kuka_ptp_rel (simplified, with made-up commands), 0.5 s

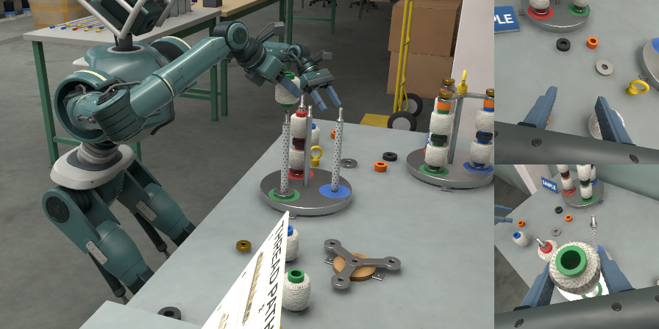R joints 107 43 -75 101 -82 66 14, 515 -69 312, 48 57 -67, 77 -64 0, 57. L joints 85 85 -83 103 -77 46 -17, 522 386 130, 64 -37 -67, -50 -86 0, 55. Torso joints 239. Base. Camera 880 -1309 698, -32 85 -41, 93 36 0

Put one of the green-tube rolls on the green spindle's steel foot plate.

R: PTP_REL {A1 0.01, A2 0.04, A3 0.01, A4 0.05, A5 0.01, A6 0.00, A7 0.02}
R: GRIP(47.0)
L: PTP_REL {A1 -6.80, A2 -0.92, A3 -2.49, A4 -8.44, A5 4.40, A6 -7.67, A7 -8.54}
